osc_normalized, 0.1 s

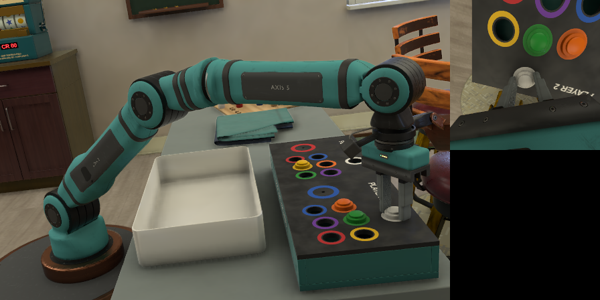R 771 -735 826, 0 -1 -100, -34 94 -1, 33. Base. Camera 393 -1473 1238, 11 94 -32, 98 -16 -12

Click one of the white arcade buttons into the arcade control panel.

[0.000, 0.000, 0.000, 0.000, 0.000, 0.000, 1.00, 0.000, 0.000, 0.000]
